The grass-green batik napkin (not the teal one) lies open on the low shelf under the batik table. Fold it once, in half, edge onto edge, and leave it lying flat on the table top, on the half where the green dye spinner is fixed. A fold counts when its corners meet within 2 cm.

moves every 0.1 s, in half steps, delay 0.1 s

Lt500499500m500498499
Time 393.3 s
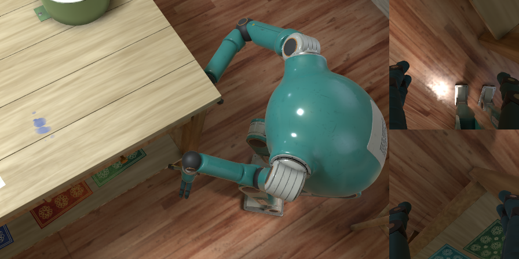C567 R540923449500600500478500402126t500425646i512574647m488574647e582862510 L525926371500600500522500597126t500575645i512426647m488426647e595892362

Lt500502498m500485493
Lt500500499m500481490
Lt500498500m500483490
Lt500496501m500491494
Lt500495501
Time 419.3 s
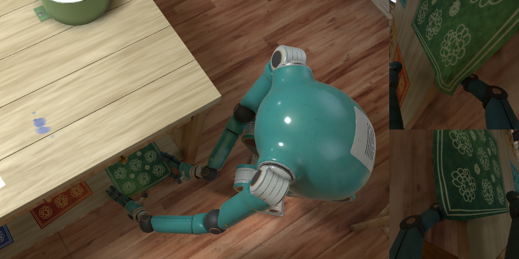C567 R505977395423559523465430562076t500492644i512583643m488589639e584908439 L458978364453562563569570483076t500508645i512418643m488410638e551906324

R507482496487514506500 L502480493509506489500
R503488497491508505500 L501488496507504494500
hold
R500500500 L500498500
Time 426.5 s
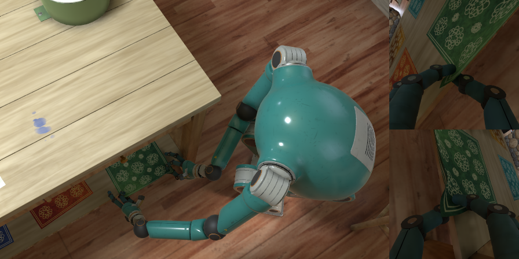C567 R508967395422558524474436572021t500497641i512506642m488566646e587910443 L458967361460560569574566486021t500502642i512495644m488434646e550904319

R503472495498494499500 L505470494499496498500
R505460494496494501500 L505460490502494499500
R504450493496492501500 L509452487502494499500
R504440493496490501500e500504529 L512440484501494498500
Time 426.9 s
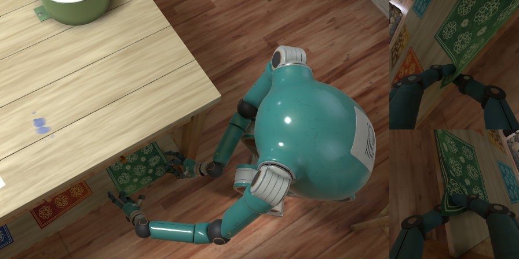C567 R508960393422559519471438573021t500497641i512506642m488566646e588911446 L459960360458560568575565489021t500502642i512495644m488434646e554904315

R505432488496488501500e496502528 L514430483501494498500
R507424488494488502500e497502526 L513424480502492499500
R507420488494488502500e496500522 L513418480502490499500
R507418488494486502500e493498519 L515418479501490498500
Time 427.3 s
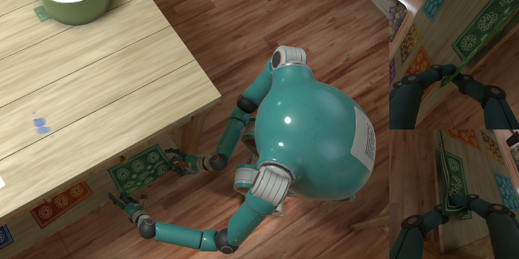C567 R510944391420559510465440572021t500497641i512505642m488566646e588912452 L461944356455560566576565493021t500502642i512495644m488434646e561904307

R507418488494486502500e490498515 L516418477501492498500
R508422485494486500500e488498508 L517422474502492499500
R509426481494486500500e488496501 L521426471502490499500
R510430478494486502500e487494498 L525430465503490497500
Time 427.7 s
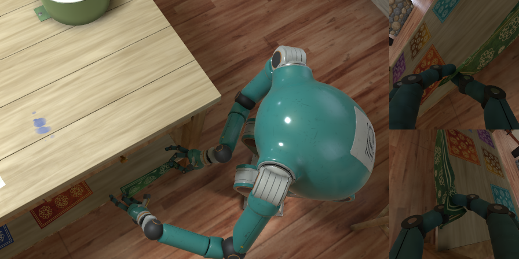C567 R511927388419559499458444571021t500497641i512505642m488566646e586911455 L465927350451560563577564499021t500502642i512495644m488434646e566901299

R513436473494486502500e486494494 L527436459503492497500
R514442471494486502500e487496491 L530444454501492498500
R516446468492486502500e488496487 L533448451501490498500
R516452464492486502500e489494484 L538452445501490498500
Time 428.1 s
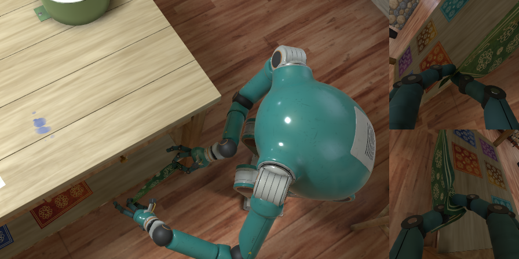C567 R514914382419558487451446569021t500497641i512505642m488566646e584910454 L471914341448560560578562505021t500503642i512495644m488434646e572897291

R518458461494486500500e489494483 L539458441502490499500
R518464461494486500500 L539462441502492499500
R516468464494486502500 L537466443501492498500
R514470469494488502500 L533472451501492498500
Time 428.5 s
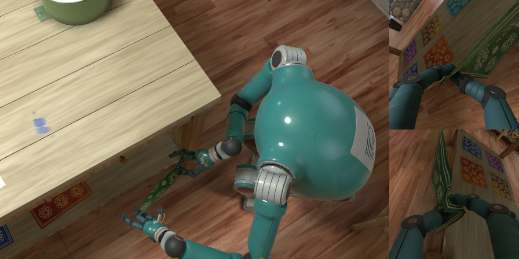C567 R518905373421557476444450566021t500497642i512505642m488566646e581909450 L480904329444560557578561512021t500503642i512495644m488434646e582893284

R513476473496490501500 L527476459501494498500
R510482478496492501500 L521480467502496499500
R509486483498494501500 L517484472500496500500
R505490488498496499500 L511490480
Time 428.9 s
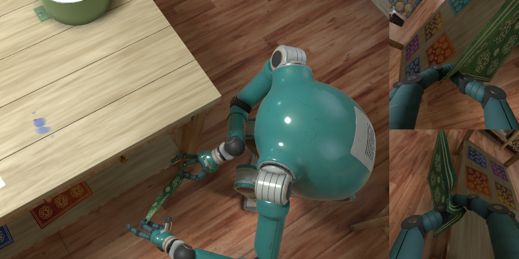C567 R520900368422555469440451563021t500497642i512505642m488566646e580908447 L486899320442560555578560516021t500503642i512495644m488434646e589890280

R504492493 L507494489500498500500
R501496498498498501500 L503498495
hold
hold
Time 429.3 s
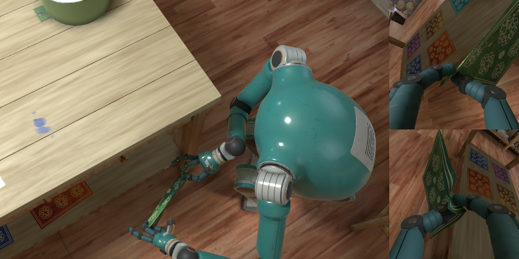C567 R521899366423555467439452563021t500497642i512505642m488566646e580908446 L487898318441560554578561517021t500503642i512495644m488434646e591889280

L500500500
R500500500
hold
hold
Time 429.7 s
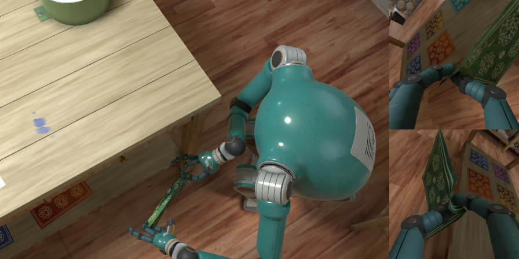C567 R521899366423555467439452563021t500497642i512505642m488566646e580908446 L487898318441560554578561517021t500503642i512495644m488434646e591889280

hold
hold
hold
hold
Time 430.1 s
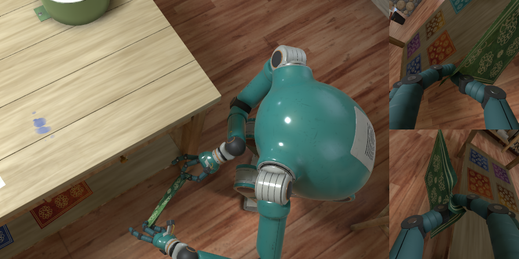C567 R521899366423555467439452563021t500497642i512505642m488566646e580908446 L487898318441560554578561517021t500503642i512495644m488434646e591889280

hold
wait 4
R500496500e494494502 L500498500
R500486500e494482502 L500486500e503478491
R500470500e499466502 L502470499e505452482
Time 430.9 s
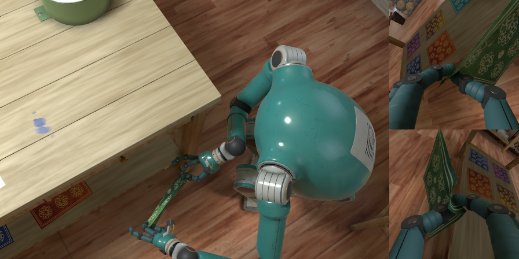C567 R521898366423555467439452563021t500497642i512505642m488566646e580908446 L487898318441560554578561517021t500503642i512495644m488434646e591889280

R500456500e502454501 L502456499e506436479
R500448500501500502500e504448499 L500446500e503432480
R500450500e504448499 L500448500e501436483
R500458500e505450503 L500456500e503444489
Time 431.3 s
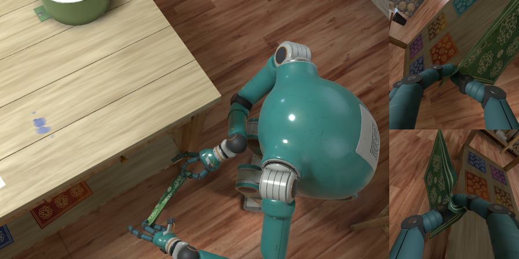C567 R521889366423554467439451563021t500497642i512505642m488566646e580899446 L487889318441560554578561517021t500503642i512495644m488434646e592876276

R500460500e505450503 L500460500e503446491
R500460500e506450505 L500462500e504448493
R501460502e505450503 L500460500e502446493
R501462502e506452505 L498462501e502448493
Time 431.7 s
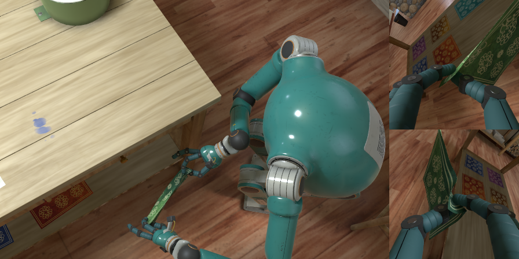C567 R521880366422554467439451563021t500497642i512505642m488566646e581888447 L487879318441560554578561517021t500503642i512495644m488434646e592864273

R500462500499500498500e503452503 L500462500e502448493
R500468500e504454505 L500468500e502450493
R500480500e507462508 L500480500e503456495
Le503474495
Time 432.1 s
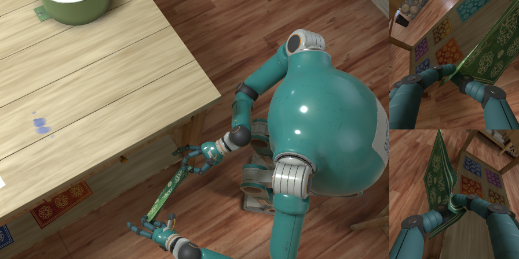C567 R521872366423554467439452563021t500497642i512505642m488566646e582878448 L487871318441560554578561517021t500503642i512495644m488434646e593853272

R500502500 L500502500
L500502500
hold
hold
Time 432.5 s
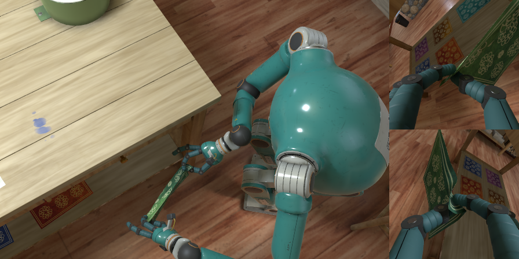C567 R521872366423555467439452563021t500497642i512505642m488566646e583875449 L487871318441560554578560517021t500503642i512495644m488434646e593850271

hold
hold
R500496500 L500496500
R500488500e499490498 L500490500e499488498
R500478500e500476500 L500478500e499474496
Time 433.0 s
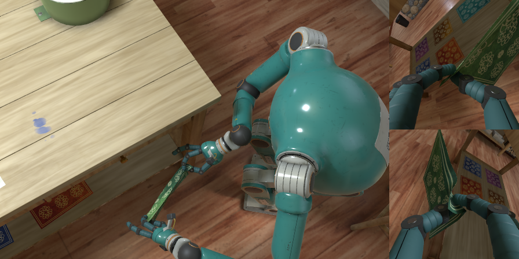C567 R521871366423555467439452563021t500497642i512505642m488566646e582875449 L487870318441560554578560517021t500503642i512495644m488434646e593850271

R500466500e500462500 L500466500e499462496
R500458500e500456500 L500456500e498454494
R500448500e499454496 L500448500e498450492
R500450500e499454496 L500448500e498452494
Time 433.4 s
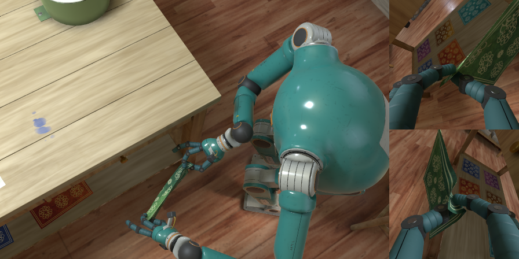C567 R521863366423554467439452563021t500497642i512505642m488566646e582868449 L487862318441560554578561517021t500503642i512495644m488434646e593843270

R500456500e500456500 L500454500e499456496
R498460501e501456502 L498460501e499460498
R498458501e501456502 L498460501e499460498
R500458500e498456501 L500458500e499458498
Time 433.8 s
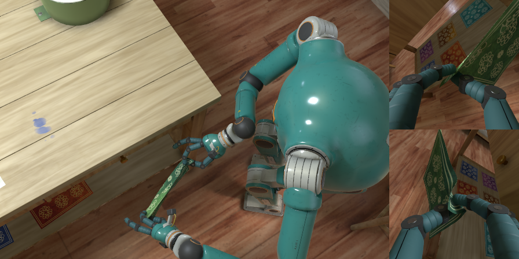C567 R521853366423554467439452563021t500497642i512505642m488566646e582859448 L487852318441560554578561517021t500503642i512495644m488434646e592833269

R500458500e498456501 L500456500e501458498
R500458500e500456500 L500458500e499458498
R500458500501500502500e501456502 L500458500e501458498
R500460500e501456502 L500460500e502460499
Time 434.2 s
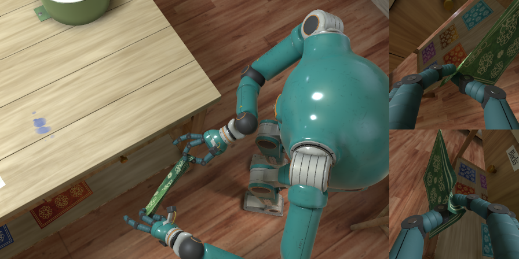C567 R521843366423554467439452563021t500497642i512505642m488566646e582849449 L487843318441560554578561517021t500503642i512495644m488434646e592824269

R501458502e499454502 L500458500501500502500e500460500
R500458500e499454502 L500460500e502460499
R500460500e501454502 L500460500e500458500
R500462500e502454501 L500460500e498456501
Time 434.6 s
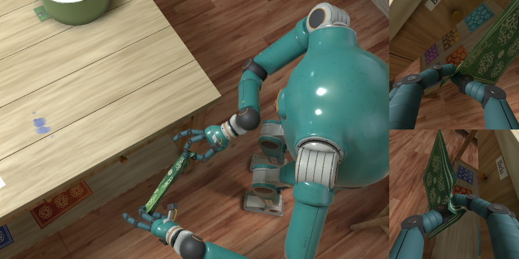C567 R521834366422554467439451563021t500497642i512505642m488566646e582839449 L487834318441560554577561517021t500503642i512495644m488434646e593815269

R500466500499500498500e504454505 L500466500499500498500e500458500
R502478499e507456508 L502480499e501466504
Re506476507 Le503480503
R502502499 L502502499499500498500
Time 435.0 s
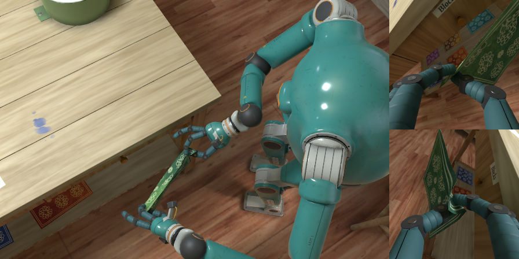C567 R521828366423554467439452563021t500497642i512505642m488566646e583830450 L487828318441560554578561517021t500503642i512495644m488434646e593807269

hold
R500496500500500500500
hold
hold
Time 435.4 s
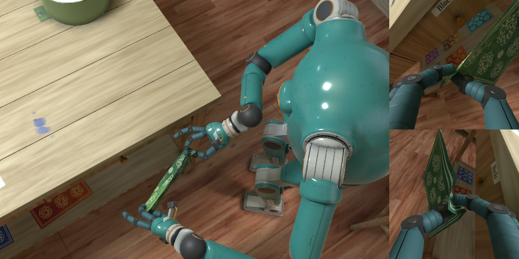C567 R521829366423555467439452563021t500497642i512505642m488566646e583829451 L487829318442561554578560517021t500503642i512495644m488434646e593806269

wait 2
R498492501 L499494498501500502500
R496486499500498500500 L499488498501498502500
R494478500500496500500 L499478498501494504500
R492470500500496500500 L499468496502492506500
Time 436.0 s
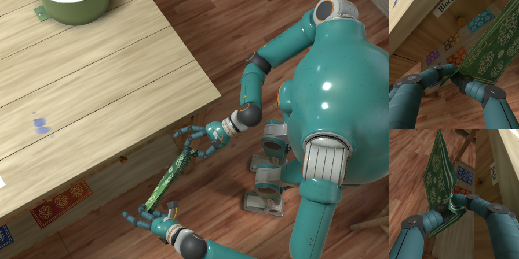C567 R521828366423555467439452563021t500497642i512505642m488566646e583829450 L487827318441560554578561517021t500503642i512495644m488434646e593806269

R487458500498494501500 L498458494502492506500
R485448498498492501500e470478498 L496450495502490508500
R481438499498492499500e463470496 L496440493503486510500
R479430500498490499500e460466493 L497432490503484512500
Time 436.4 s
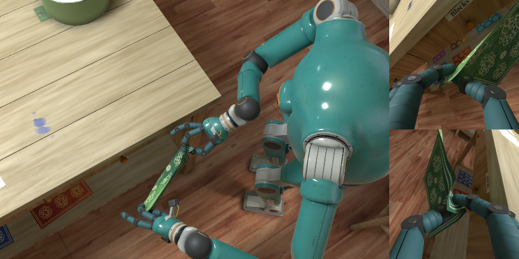C567 R518819366425554463436452560021t500497642i512505642m488566646e578825450 L487819317435557550574564523021t500503642i512495644m488434646e594804267

R479422498498488501500e458462492 L497424490503482512500
R475418499498488501500e455458490 L497420490504480513500
R475414499498488501500e455454488 L495416491504480513500
R475416499498488499500e457452488 L495418491504482513500
